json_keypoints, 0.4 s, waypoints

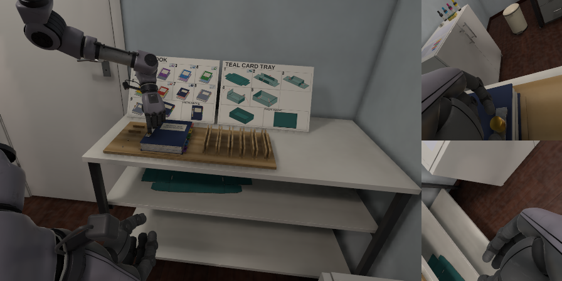R 273 -207 183, 37 90 -23, 26 -34 -91, 16, tips 15 31 124, 22 62 125, 5 62 125, -12 63 122, -31 63 109. L 290 380 65, -1 1 -100, -16 99 1, 14, tips 16 -26 109, 23 -67 110, 5 -44 74, -11 -40 66, -27 -38 59. Base. Camera 297 -485 491, 23 85 -48, 97 -23 5
{"right": {"points": [228.5, -314.9, 210.6, 268.0, -200.7, 199.4, 277.3, -212.8, 166.8], "thumb": [15.1, 31.2, 124.3], "index": [21.8, 62.2, 125.3], "middle": [5.0, 62.1, 125.2], "ring": [-12.2, 62.6, 121.7], "little": [-31.5, 63.3, 108.8]}, "left": {"points": [291.1, 379.3, 185.0, 287.2, 397.1, 65.2, 292.7, 363.6, 64.8], "thumb": [16.0, -26.2, 108.7], "index": [22.7, -66.9, 110.1], "middle": [5.0, -43.6, 73.6], "ring": [-11.3, -40.0, 65.6], "little": [-27.1, -37.8, 59.1]}, "base": [0.0, 0.0, 0.000]}

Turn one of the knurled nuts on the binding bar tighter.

{"right": {"points": [228.6, -314.8, 210.7, 268.3, -200.7, 199.5, 277.7, -212.8, 166.9], "thumb": [15.5, 31.1, 124.4], "index": [22.2, 62.9, 125.3], "middle": [5.0, 62.3, 125.8], "ring": [-12.4, 62.8, 121.8], "little": [-31.2, 63.4, 108.8]}, "left": {"points": [288.2, 374.5, 173.2, 283.1, 390.3, 53.2, 293.5, 358.0, 53.3], "thumb": [16.1, -26.4, 108.7], "index": [23.0, -66.3, 110.1], "middle": [5.0, -43.6, 74.4], "ring": [-11.3, -40.0, 65.9], "little": [-27.5, -38.2, 59.2]}, "base": [0.0, 0.2, 0.000]}
